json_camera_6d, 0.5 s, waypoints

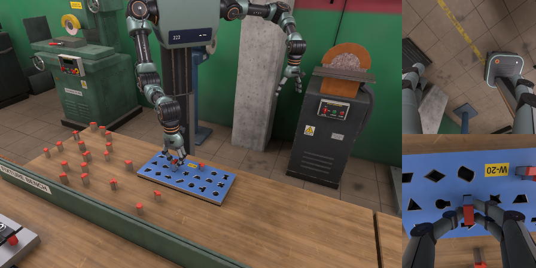R -108 116 1064, 3 86 51, 90 20 -39, 9, tips 0 -14 145, 12 12 147, -12 13 147. L 471 -229 1386, -1 85 53, -91 21 -35, 126, tips 0 75 145, 12 -74 147, -12 -74 147. Base. Camera 730, 0 -85 -53
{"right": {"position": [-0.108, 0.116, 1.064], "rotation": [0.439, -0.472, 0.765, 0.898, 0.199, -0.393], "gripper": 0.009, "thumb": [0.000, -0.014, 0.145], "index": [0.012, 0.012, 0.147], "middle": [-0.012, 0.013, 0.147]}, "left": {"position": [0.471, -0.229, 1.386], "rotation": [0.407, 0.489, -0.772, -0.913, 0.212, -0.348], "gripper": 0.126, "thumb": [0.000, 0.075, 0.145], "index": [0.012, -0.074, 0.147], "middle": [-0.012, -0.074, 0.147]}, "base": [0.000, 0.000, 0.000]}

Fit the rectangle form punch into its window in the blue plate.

{"right": {"position": [-0.108, 0.129, 1.072], "rotation": [0.439, -0.478, 0.761, 0.898, 0.196, -0.395], "gripper": 0.000, "thumb": [0.000, -0.004, 0.141], "index": [0.012, 0.004, 0.144], "middle": [-0.012, 0.004, 0.144]}, "left": {"position": [0.471, -0.229, 1.387], "rotation": [0.407, 0.489, -0.772, -0.913, 0.211, -0.348], "gripper": 0.126, "thumb": [0.000, 0.075, 0.145], "index": [0.012, -0.074, 0.147], "middle": [-0.012, -0.074, 0.147]}, "base": [0.000, 0.000, 0.000]}
